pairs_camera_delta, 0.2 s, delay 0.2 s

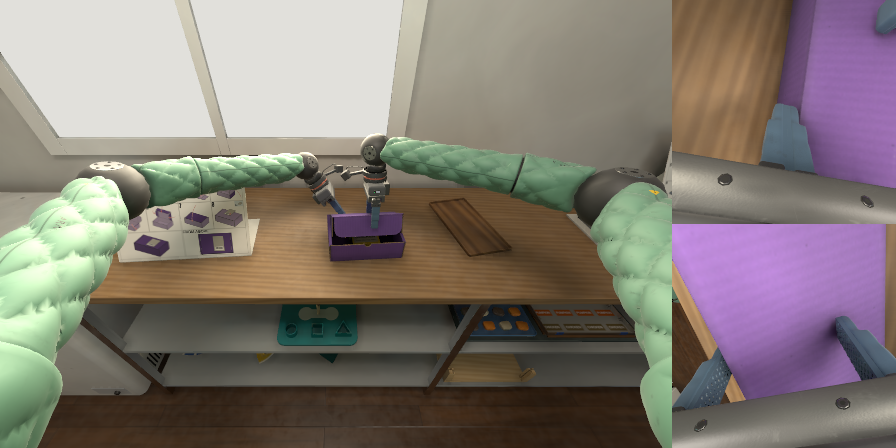R 113 -23 840, 1 87 49, -4 -49 87, 91. L 20 -40 951, 58 72 39, 3 46 -89, 0. Base. Head 0 40. Camera 1479, 0 -76 -65

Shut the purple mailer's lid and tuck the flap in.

R: position x=-1 y=+13 z=+8 rotation rx=+8.7 ry=-1.4 rz=-0.6 grip=-1 | L: position x=+1 y=+1 z=+0 rotation rx=-0.3 ry=+0.1 rz=+0.0 grip=+1 | base forward=+0 left=+0 turn_left=+0.0 | head pan=+0.2 tilt=+0.0
